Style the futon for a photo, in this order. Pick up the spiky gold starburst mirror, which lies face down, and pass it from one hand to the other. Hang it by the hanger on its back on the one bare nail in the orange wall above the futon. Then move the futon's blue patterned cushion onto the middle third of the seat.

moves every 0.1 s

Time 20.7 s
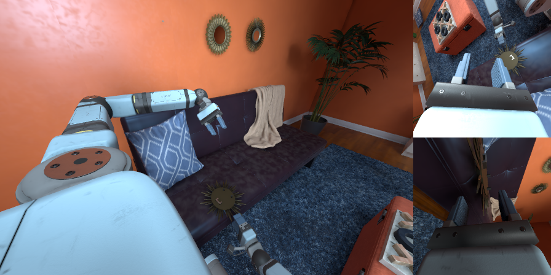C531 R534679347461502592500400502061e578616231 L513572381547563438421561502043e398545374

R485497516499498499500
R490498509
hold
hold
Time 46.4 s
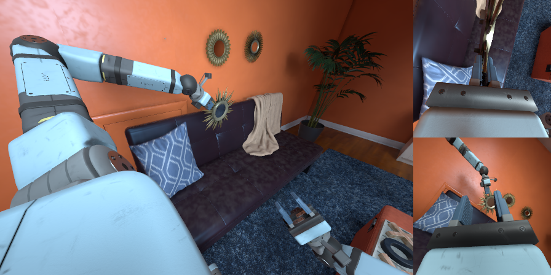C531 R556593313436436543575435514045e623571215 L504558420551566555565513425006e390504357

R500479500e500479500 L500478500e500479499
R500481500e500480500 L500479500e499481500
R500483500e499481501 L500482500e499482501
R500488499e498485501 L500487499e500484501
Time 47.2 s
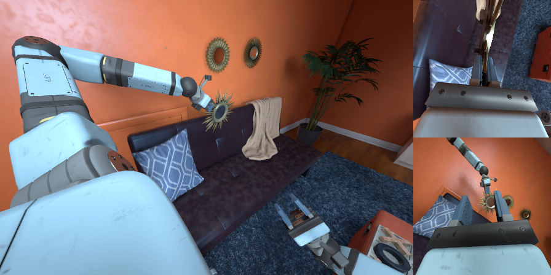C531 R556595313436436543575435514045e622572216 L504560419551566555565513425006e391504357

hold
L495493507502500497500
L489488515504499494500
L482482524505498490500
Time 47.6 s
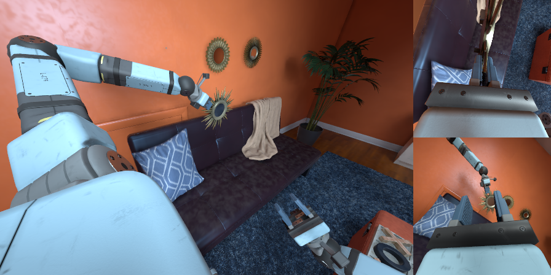C531 R556595313436436543575435514045e622572216 L502557423553563557566512426006e389504356

L477477532506498487500
L475474537507497487500
L474473538508497487500
L473473536508498486500
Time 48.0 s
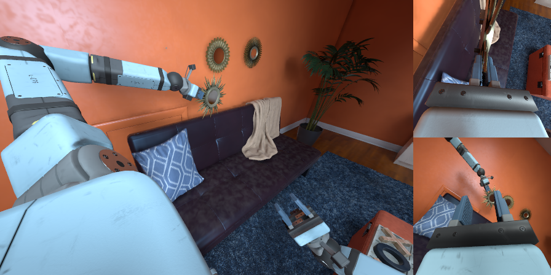C531 R556595313436436543574435514045e622572216 L492547438562546564570505429006e384505351

L471473535508497486500e496497493
L470472535507497487500e500490494
L471473534507498487500e508480495
L469473535507497487500e513478498
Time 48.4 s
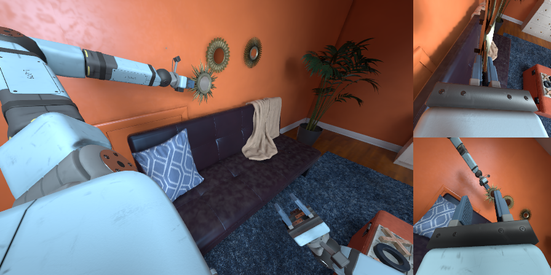C531 R556595313436436543574435514045e622572216 L480536453567526569572498431006e385499348

L467472538508496486500e509491503
L468474536508498486500e503504507
L468478536507498486500e499516511
L469480536507497486500e499521514
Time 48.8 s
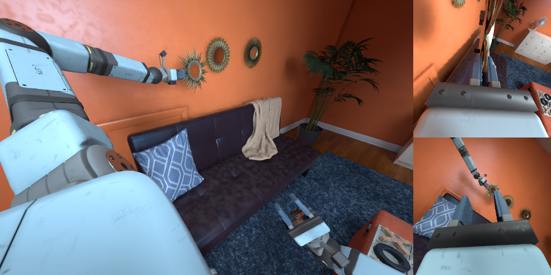C531 R557595313436436543574435514045e622572216 L466525470568504573573489433006e388498351

L469481535507497486500e499524515
L469482535508497486500e501526517
L468484535508497486500e504527519
L467485535507497486500e505530520
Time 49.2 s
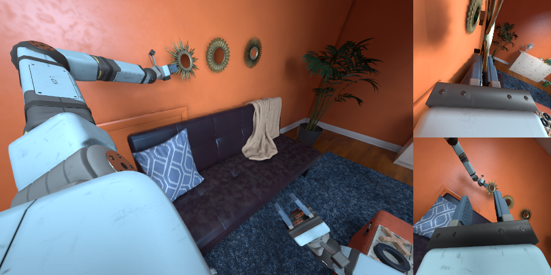C531 R556595313436436543574435514045e622572216 L454518484564485575573482434006e389508358

L468485534507498486500
L471487530507498487500
L475490525506497489500
L480491520505498491500
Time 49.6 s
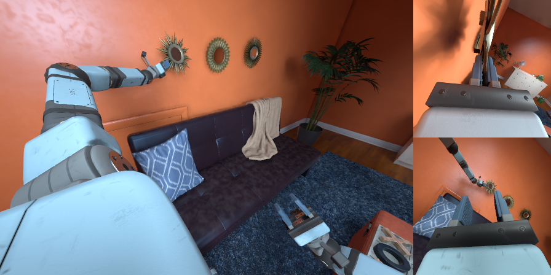C531 R556595313436436543574435514045e622572216 L439513499556464575571473435006e393521367

L485492516504499493500
L492496509
hold
L500497499
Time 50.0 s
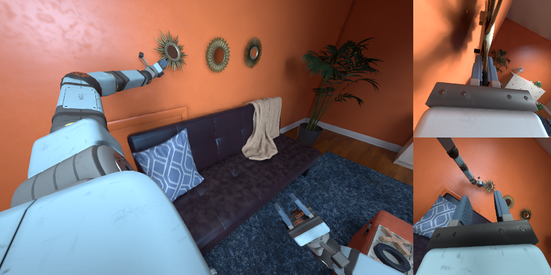C531 R556595313436436543574435514045e622572216 L435511504553459574570471434006e396526370

hold
L499498500501499499500
L494499500502497498500
L488499500503496498500
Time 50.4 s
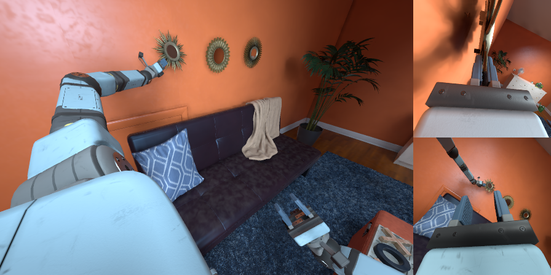C531 R556595313436436543575435514045e622572216 L434511504551458575571471436006e396526370

L487500503503497500500
L488501508502497501500
L489503512501497500500
L489503513500496499500
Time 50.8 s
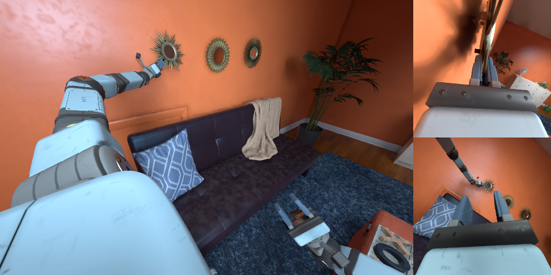C531 R556595313436436543575435514045e622572216 L429511506551456574572476435006e398530372

L489503513500495499500
L488503513499495499500
L488503512499495499500
L489503511
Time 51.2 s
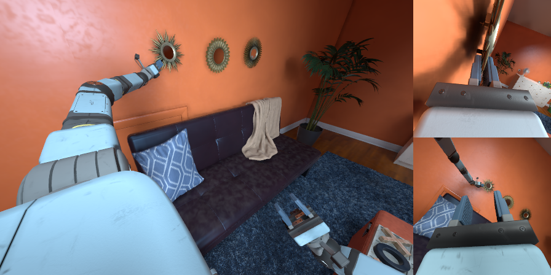C531 R556595313436436543575435514045e622572216 L425513510550455574574478436009e403533376

L490502511499495499500
L492502511499495500500
L495501509499495500500
hold
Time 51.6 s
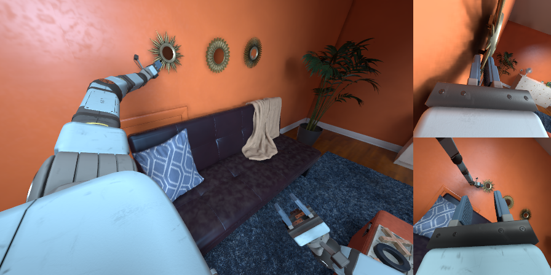C531 R556595313436436543575435514045e622572216 L422513513550455574575480437010e408532379

hold
hold
L499502504
L499504504
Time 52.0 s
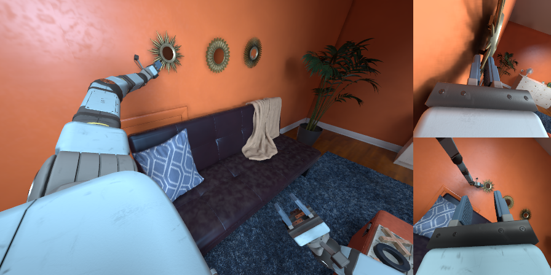C531 R556595313436436543575435514045e622572216 L422513513549455574576480438011e409532379

L499506504
L498505503
L499504501498497498500
L501504499
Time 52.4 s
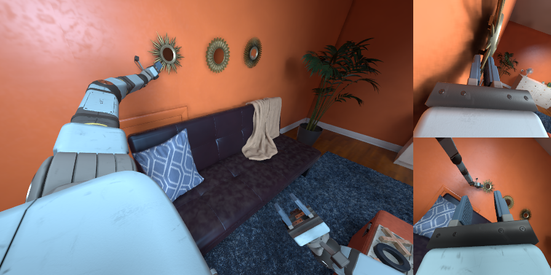C531 R556595313436436543575435514045e622572216 L423515512549455575575479438010e407533378

L501504498498498498500
L503504497498499499500
L506502495
L508500494499499499500
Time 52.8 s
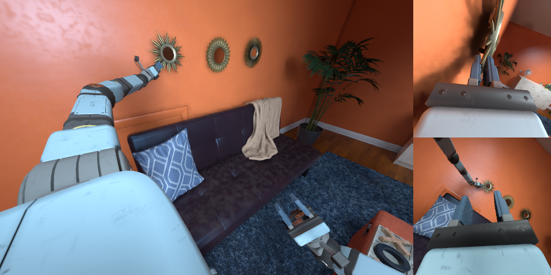C531 R557595313436436543574435514045e623572215 L424516511548456576575475438009e403535375

hold
L508499496
hold
hold
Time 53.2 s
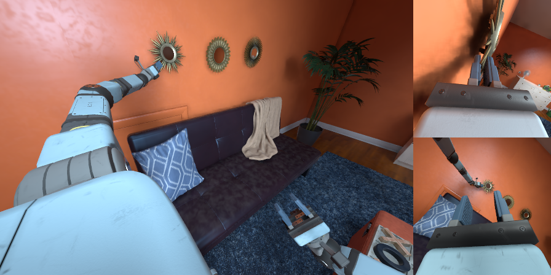C531 R557595313436436543574435514045e623572215 L424516510548456576574473438009e401536374

L507499499503499501500e503502500
L506499500504498500500e506503504
L505500502504498499500e508504503
L502500503e509503506
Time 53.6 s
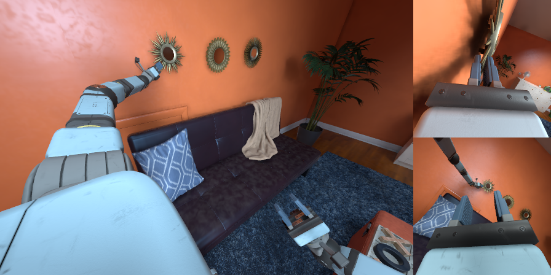C531 R557595313436436543574435514045e623572216 L424516511547453575574475438009e404536376

L499500504502499499500
L498500505502499498500
L499500505501498497500
L500501504500498497500
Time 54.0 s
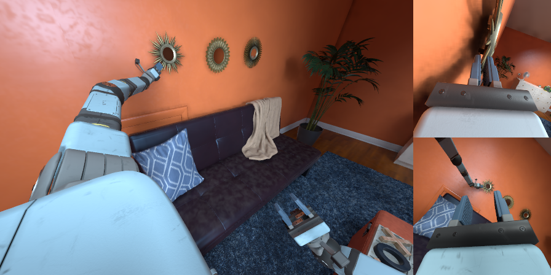C531 R556595313436436543575435514045e622572216 L423516512547449572574477436009e409535379

L499501502499498498516
L499501501
hold
hold
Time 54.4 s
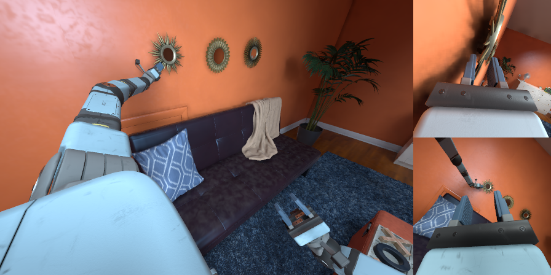C531 R557595313436436543574435514045e622572216 L423517513546449573574476437025e409535379

L501500501499500499519
hold
L500500500
hold
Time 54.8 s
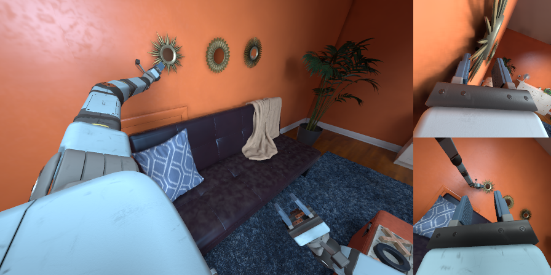C531 R556595313436436543574435514045e622572216 L423517513545449573574475437044e409535379

L498502499
L493505495
L488509492e480522491
L488511491
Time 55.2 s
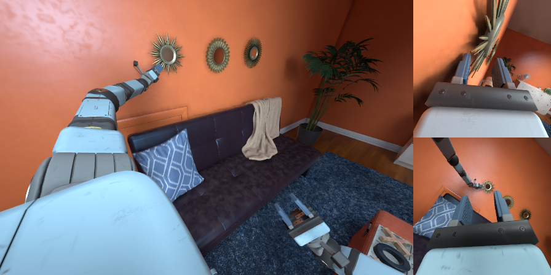C531 R557595313436436543574435514045e622572216 L420519511545449574574475438044e404540377

L490511492
L492509492500501501500
L492510490
L494511487499500502500
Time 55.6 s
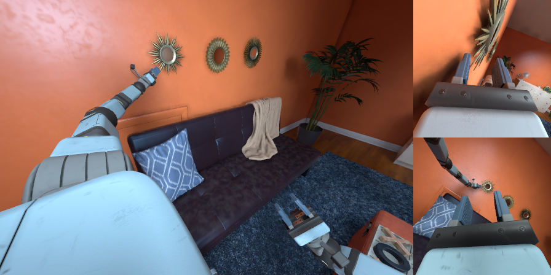C531 R556595313436436543574435514045e622572216 L416524507546450574574475437044e399555374

L496512484498501502500
L498511483497501502500
L502510480497502503500
L507511478496502504500
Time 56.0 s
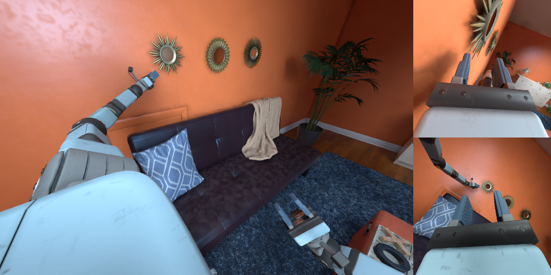C531 R556595313436436543574435514045e622572216 L416529498549456575574476437044e390563366

L508513477496502505500
L510515473495503506511
L512518466493504507500
L514521461493504507500
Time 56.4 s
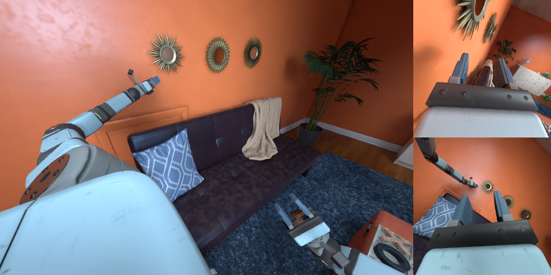C531 R557595313436436543574435514045e622572216 L421536485556468576574477436055e377563354

L512517469495503505500
L506509487
hold
hold
